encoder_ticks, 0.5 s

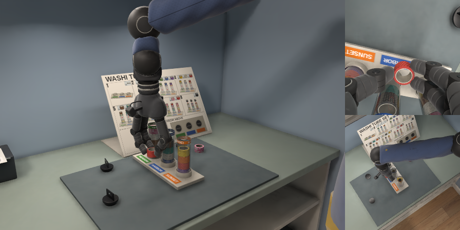R joints 88 16 -111 82 -71 -3 138, 831 -30 85, 5 -7 -100, 94 33 2, 23, tips 0 -24 176, 15 21 178, -15 23 178. Torso joints 852. Base. Camera 80 304 442, 84 -45 -29, -47 -88 1
3050,2226,782,2980,1244,2010,3613,23,0,-24,176,15,21,178,-15,23,178,852,0,0,2048

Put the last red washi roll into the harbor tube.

3137,2259,770,3061,1244,2057,3398,9,0,-15,173,15,14,176,-15,16,176,852,0,0,2048
